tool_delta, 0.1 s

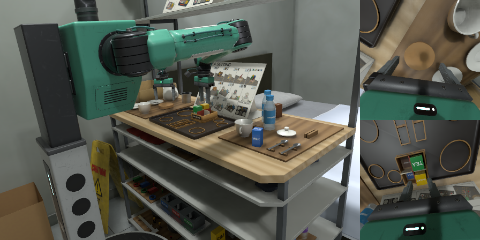R 103 326 1332, -1 100 -1, -56 0 83, 40. L -121 357 1577, 1 100 0, -91 0 41, 110. Base. Camera 427, -3 30 95, 100 8 0

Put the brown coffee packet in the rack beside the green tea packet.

R497483471500507514522 L500499500 B500500500
